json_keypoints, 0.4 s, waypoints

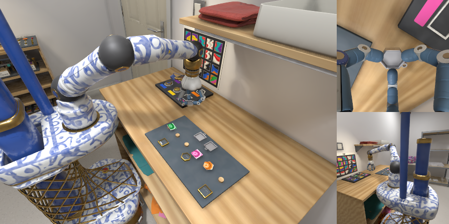R 523 -202 54, -1 0 -100, 100 0 -1, 32, tips 0 -25 132, 21 11 133, -21 11 133. Base. Camera 66 -732 556, 42 66 -63, 84 -55 -2
{"arm": {"points": [523.8, -201.8, 174.3, 496.8, -202.4, 54.6, 548.5, -202.3, 54.1], "thumb": [0.0, -24.7, 132.2], "index": [20.6, 11.1, 132.8], "middle": [-20.6, 11.1, 132.8]}, "base": [0.0, 0.0, 0.000]}

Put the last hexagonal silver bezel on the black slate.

{"arm": {"points": [639.4, -132.6, 174.3, 621.4, -132.5, 54.2, 658.2, -132.3, 54.3], "thumb": [0.0, -18.7, 129.0], "index": [10.6, 6.1, 127.5], "middle": [-10.7, 6.2, 127.5]}}
